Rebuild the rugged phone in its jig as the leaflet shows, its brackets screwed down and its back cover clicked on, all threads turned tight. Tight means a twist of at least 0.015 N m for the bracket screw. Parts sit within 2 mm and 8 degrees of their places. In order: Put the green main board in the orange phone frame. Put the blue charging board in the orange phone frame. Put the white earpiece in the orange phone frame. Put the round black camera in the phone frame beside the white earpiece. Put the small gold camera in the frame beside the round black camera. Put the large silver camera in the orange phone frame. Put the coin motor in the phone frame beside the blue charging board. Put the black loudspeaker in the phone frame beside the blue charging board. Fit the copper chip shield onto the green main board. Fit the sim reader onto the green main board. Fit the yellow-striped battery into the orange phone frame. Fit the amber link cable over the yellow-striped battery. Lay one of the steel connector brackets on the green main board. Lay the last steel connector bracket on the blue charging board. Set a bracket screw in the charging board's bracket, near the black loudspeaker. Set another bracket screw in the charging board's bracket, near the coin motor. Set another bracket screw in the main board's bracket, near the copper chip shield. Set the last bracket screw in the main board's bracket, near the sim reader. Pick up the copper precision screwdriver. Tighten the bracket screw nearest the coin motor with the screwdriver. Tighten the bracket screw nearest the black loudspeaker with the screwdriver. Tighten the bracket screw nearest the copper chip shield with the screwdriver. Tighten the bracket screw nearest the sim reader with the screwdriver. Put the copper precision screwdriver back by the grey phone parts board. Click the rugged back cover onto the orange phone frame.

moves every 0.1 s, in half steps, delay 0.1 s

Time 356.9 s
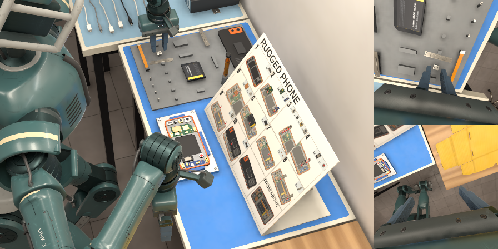C552 R494781407500600500514500401110e456756350 L487833578501600501405501470024e420768612

L500518500
L500512500500500500497
L500508500
hold
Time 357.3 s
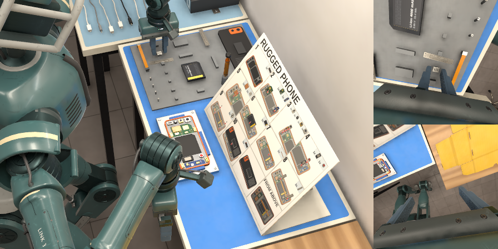C552 R494781407500600500514500401110e456756350 L487836578500600501405501470021e421768612

L500502500
L500500500500500500497
hold
L500500500500500500497
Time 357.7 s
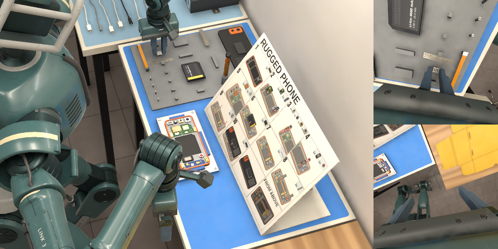C552 R494781407500600500514500401110e456756350 L487837578500600501405501470018e421769612

hold
L500500500500500500497
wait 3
L500488500
L502478496
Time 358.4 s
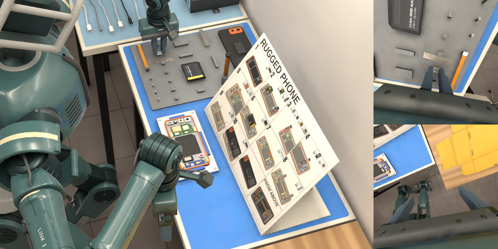C552 R494781407500600500514500401110e456756350 L487837578500600501405500470015e421769612

L508474471
L517478440
L527486414e568506488
L531494398
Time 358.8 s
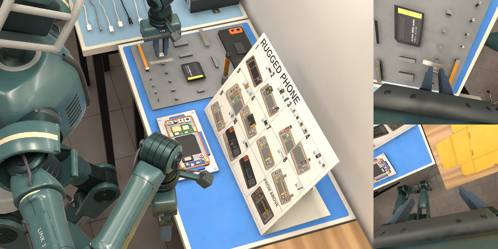C552 R494781407500600500514500401110e456756350 L489832570501600501405501470015e425769612

L534498393
L535500391
L535502389
L533502390
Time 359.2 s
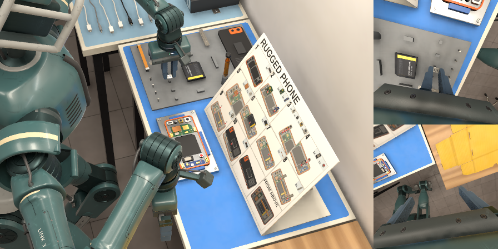C552 R494781407500600500514500401110e456756350 L497831543500600501405501470015e450774602

L534500388
L535500391
L532500401e575504428
L528500412
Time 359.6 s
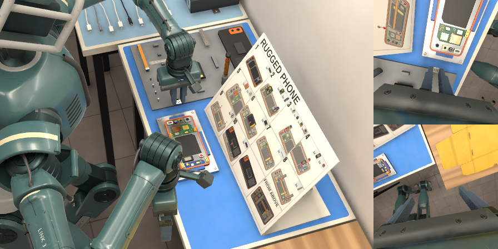C552 R494781407500600500514500401110e456756350 L504831520500600501405501470015e468777586

L520502428
L515504445
L511506465
L508508482
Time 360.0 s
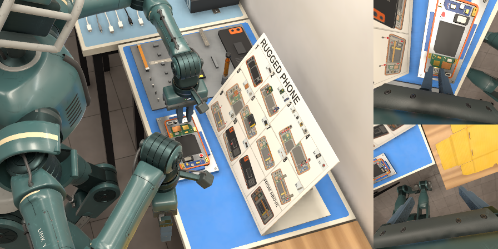C552 R494781407500600500514500401110e456756350 L507832508500600501405501470015e476778576

L503506493
hold
hold
hold
hold
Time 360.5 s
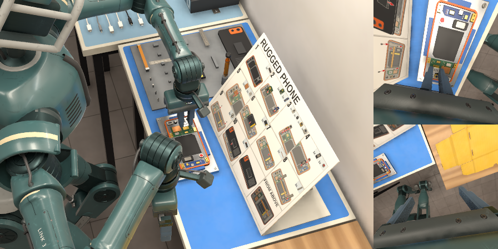C552 R494781407500600500514500401110e456756350 L508833507501600500405501470015e476778575

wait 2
L500506500
L500514500
L500514500
L500512500
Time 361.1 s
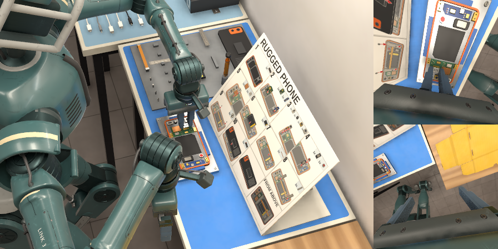C552 R494781407500600500514500401110e456756350 L508835507501600500405501470015e476779575

hold
hold
hold
L500502500500500500506
hold
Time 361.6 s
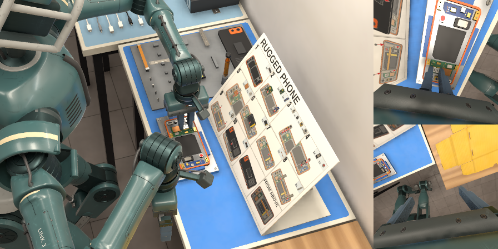C552 R494781407500600500514500401110e456756350 L508836507501600500405501470015e476780575

hold
hold
L500498500
L500494500
L500492500
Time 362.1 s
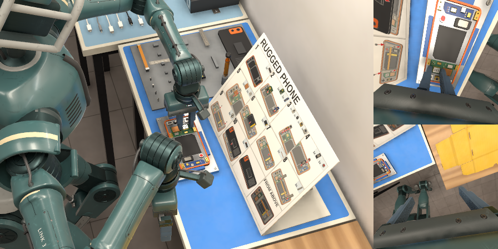C552 R494781407500600500514500401110e456756350 L508835507501600500405501470021e476779575

hold
hold
L500500500500500500497
hold
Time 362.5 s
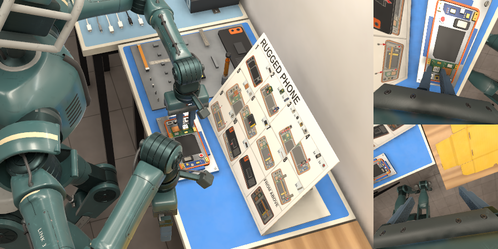C552 R494781407500600500514500401110e456756350 L508834507501600500405501470019e476779575

L500500500500500500497
hold
L500500500500500500497
hold
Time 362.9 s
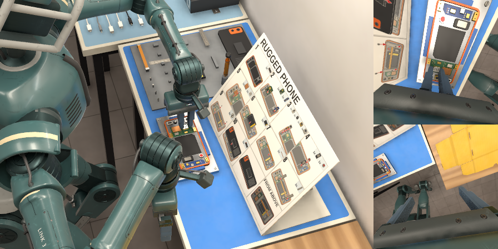C552 R494781407500600500514500401110e456756350 L508834507501600500405501470012e476779575

L500500500500500500497
hold
L500500500500500500497
hold
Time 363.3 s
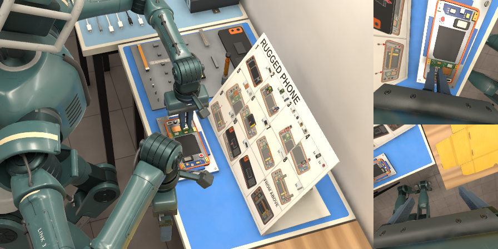C552 R494781407500600500514500401110e456756350 L508834507501600500405501470000e476779575

hold
L500506500
L500512500
L500516500
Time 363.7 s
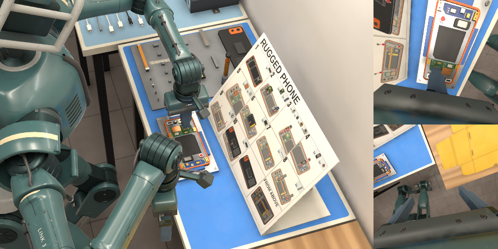C552 R494781407500600500514500401110e456756350 L508835507501600500405501470000e476779575

L500516500
L500516500
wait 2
L500508500
L500502500
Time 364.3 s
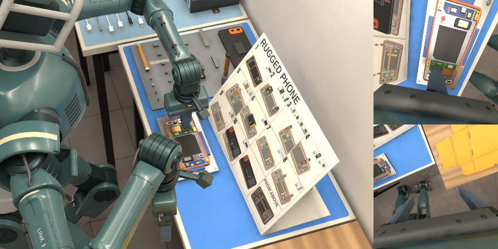C552 R494781407500600500514500401110e456756350 L508836507501600500405501470000e476780575

L500492500
L499480506500500500540
L504476537500500500540
L506482570500500500540
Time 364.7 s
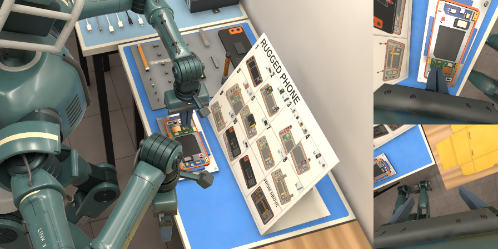C552 R494781406500600500514500401110e456756350 L508832510501600501405501470011e475778577

L508492597500500500540
L510496613500500500540
L510500618500500500539e439482565
L510500618
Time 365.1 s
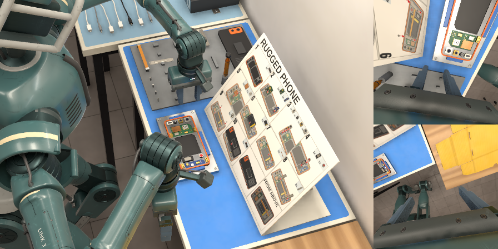C552 R494781407500600500514500401110e456756350 L510831533501600500405501470047e463775592

L511498610
L510500596
L508502578
L506502561
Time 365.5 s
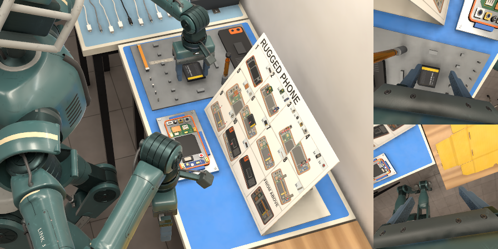C552 R494781407500600500514500401110e456756350 L512831554501600500405501470068e453773600

L502506540
L501508522
L500506509
hold
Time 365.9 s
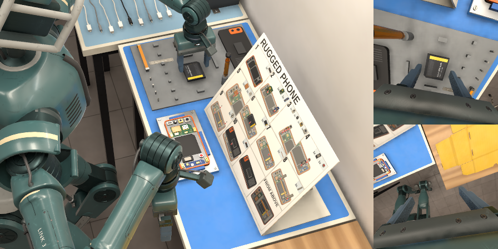C552 R494781407500600500514500401110e456756350 L513832560501600500405501470068e451773602

hold
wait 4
L500508500
L500516500
L498518499
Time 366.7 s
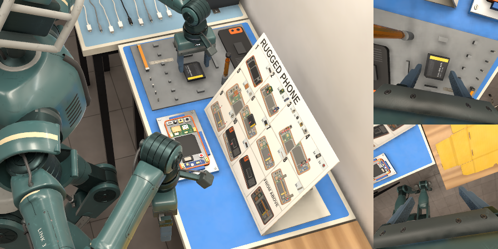C552 R494781407500600500514500401110e456756350 L513833560501600500405501470068e451774601

L500512500500500500497
L500508500
L500506500500500500497
hold
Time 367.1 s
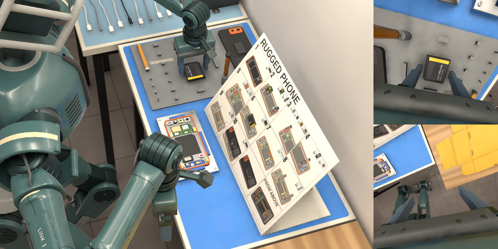C552 R494781407500600500514500401110e456756350 L513836559500600500405500470062e451775601

hold
L500500500500500500497
hold
L500500500500500500497
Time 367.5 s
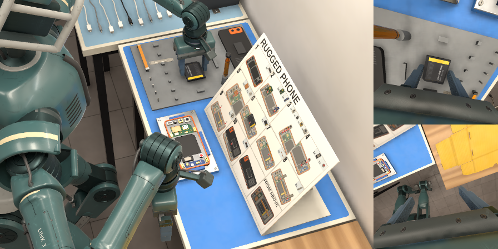C552 R494781407500600500514500401110e456756350 L513836559500600500405500470059e451775601

hold
L500500500500500500497
hold
hold
L500500500500500500497
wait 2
L500486500
L501474494
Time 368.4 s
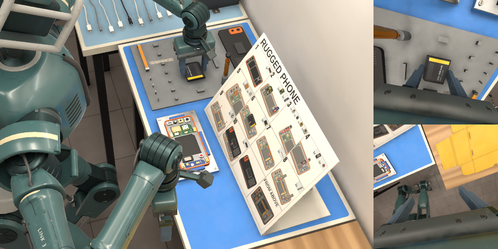C552 R494781407500600500514500401110e456756350 L513836559500600500405501470056e451775601

L501472463e519486491
L499478428
L496488398
L495496382
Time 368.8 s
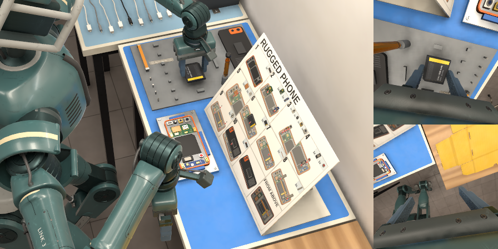C552 R494781407500600500514500401110e456756350 L513831552501600500405501470056e454773599

L495500376
L495500376
L495498376e567506427
L494500378e563504421
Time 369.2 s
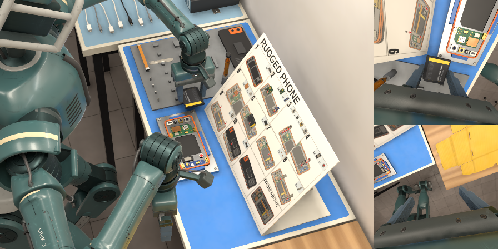C552 R494781407500600500514500401110e456756350 L511831523501600501405501470056e471776583

L496500385
L495500395
L497502416
L498504434
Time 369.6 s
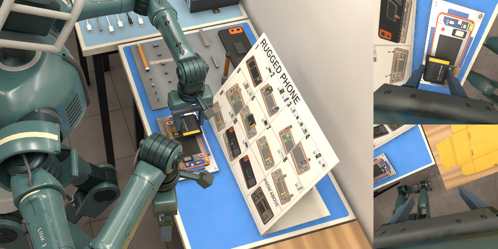C552 R494781407500600500514500401110e456756350 L510831499501600501405501470056e481778566

L499506458
L499508478
hold
L501502498
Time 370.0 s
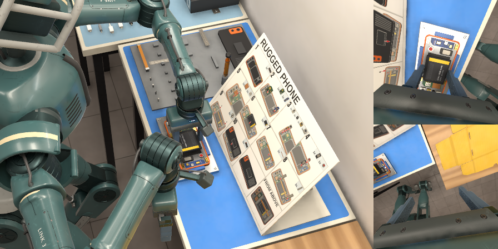C552 R494781407500600500514500401110e456756350 L509832491501600501405501470056e483779561

L500500500
hold
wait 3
L500508500
L498516499
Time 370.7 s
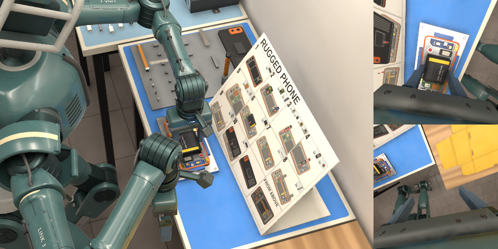C552 R494781407500600500514500401110e456756350 L509833491501600500405501470056e483779561

L498518499
L500512500
L500506500
hold
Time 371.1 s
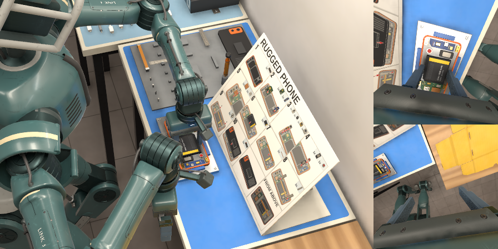C552 R494781407500600500514500401110e456756350 L509835491501600500405501470056e482781561

hold
L500502500500498500507
L500500500
L500494500
L500490500
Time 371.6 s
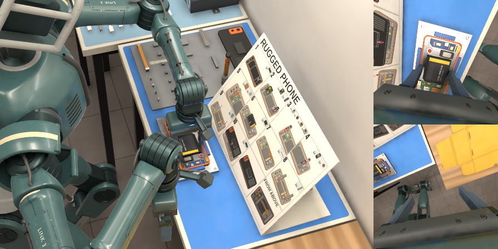C552 R494781407500600500514500401110e456756350 L509836491501600500405501469063e482781561

L500492500
hold
hold
L500500500500500500497
hold
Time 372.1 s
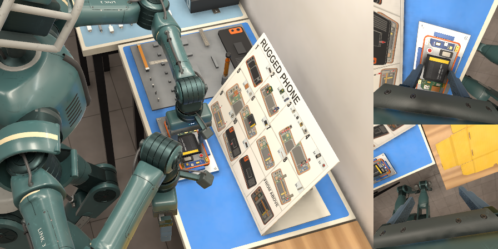C552 R494781407500600500514500401110e456756350 L509834491501600500405501469063e482780561

L500500500500500500497
hold
L500500500500500500497
hold
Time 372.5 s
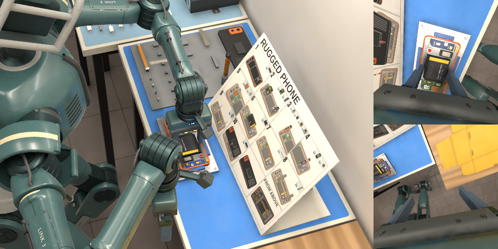C552 R494781407500600500514500401110e456756350 L509834491501600500405501469057e482780561

L500500500500500500497
hold
L500500500500500500497
hold
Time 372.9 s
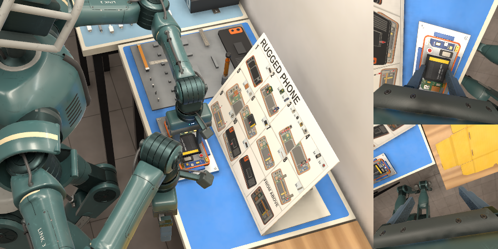C552 R494781407500600500514500401110e456756350 L509834491501600500405501469048e482780561

L500500500500500500497
hold
L500500500500500500497
hold
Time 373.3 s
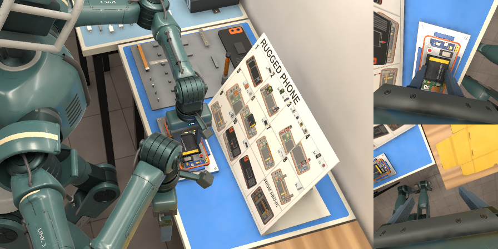C552 R494781407500600500514500401110e456756350 L509834491501600500405501469042e482780561

L500500500500500500497
hold
L500500500500500500497
hold
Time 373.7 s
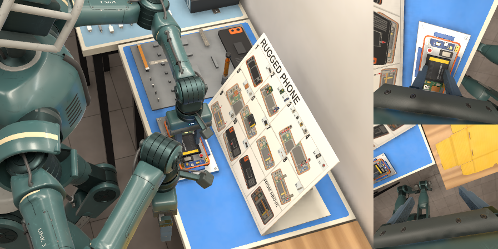C552 R494781407500600500514500401110e456756350 L509834491501600500405501469039e482780561

L500500500500500500497
hold
L500500500500500500497
L500506500
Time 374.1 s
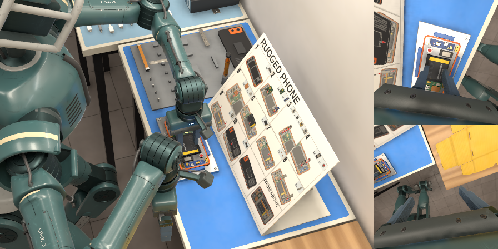C552 R494781407500600500514500401110e456756350 L509834491501600500405501469033e482780561

L500512500
L500516500
L500518500
L500518500
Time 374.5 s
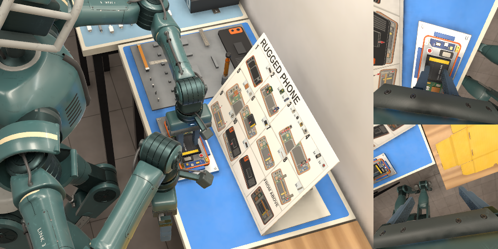C552 R494781407500600500514500401110e456756350 L509835491501600500405501469030e482781561

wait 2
L500510500
L500502500
L500492500
L497480507500500500497
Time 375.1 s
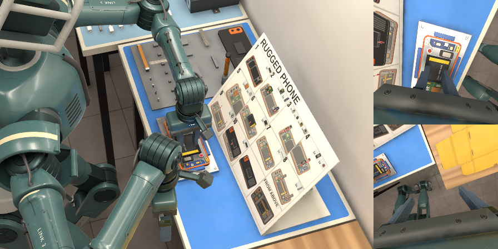C552 R494781407500600500514500401110e456756350 L509835491501600500405501469030e482780561

L486478533e489484535
L472488564e475486563
L462496588500500500497
L455498603
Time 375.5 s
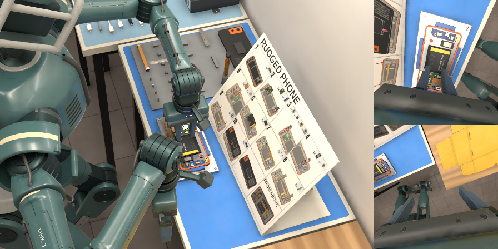C552 R494781407500600500514500401110e456756350 L506832498501600501405501469027e480778568

L453498608499500502497
L453500608
L452500606
L452500606
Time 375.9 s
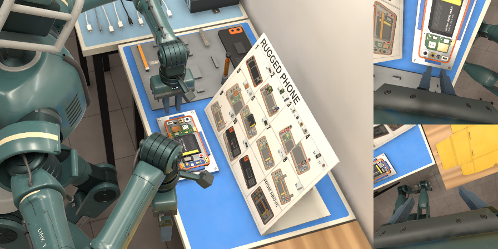C552 R494781407500600500514500401110e456756350 L497831521501600500405501469021e465777589

L453500608e396476573
L454500606e392472562
L454500606
L454500605
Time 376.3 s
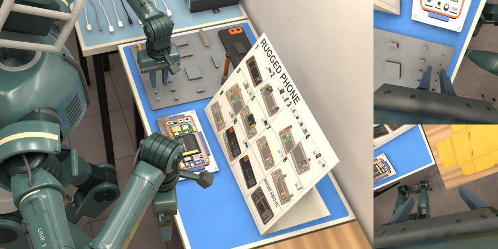C552 R494781407500600500514500401110e456756350 L487831544501600500405500469021e444773605

L458500597
L462502586
L469502572
L476504555
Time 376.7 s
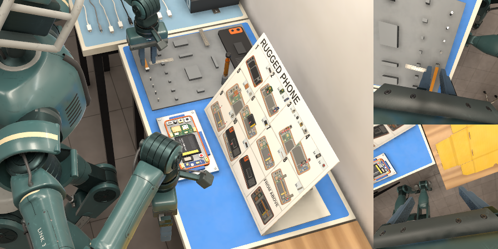C552 R494781407500600500514500401110e456756350 L478831565500600500405500469021e421768612

L486506533
L492508518
L499506508
hold
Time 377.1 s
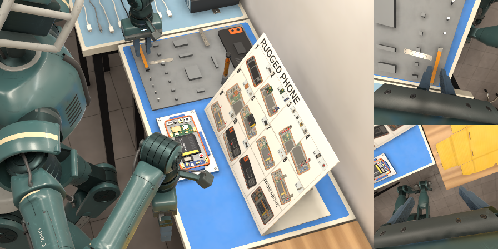C552 R494781407500600500514500401110e456756350 L475833573500600500405500469021e412765613

hold
hold
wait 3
L500508500501502498500
L500516500
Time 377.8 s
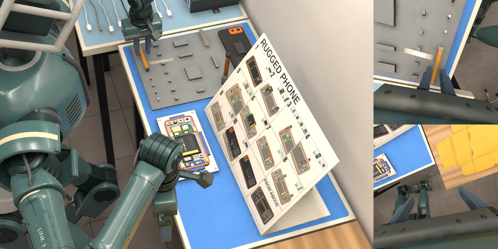C552 R494781407500600500514500401110e456756350 L475833574500600500405500469021e412765613

L497516501
L500512500500500500497
L500508500
L500504500500500500497
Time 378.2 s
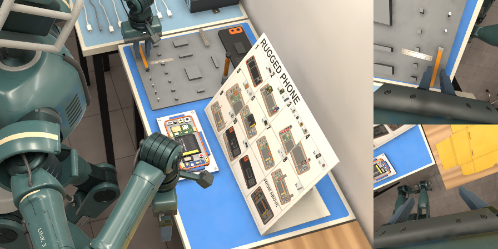C552 R494781407500600500514500401110e456756350 L475836574501600501405501470018e412766613

L500502500
L500500500500500500497
L500500500
L500500500500500500497
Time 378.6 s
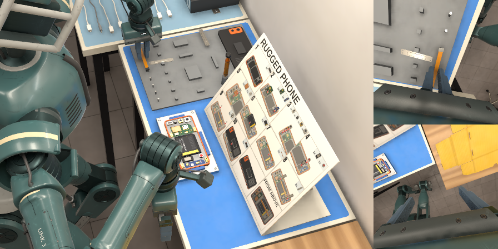C552 R494781407500600500514500401110e456756350 L475837574501600501405501470012e412766613

hold
L500500500500500500497
hold
hold
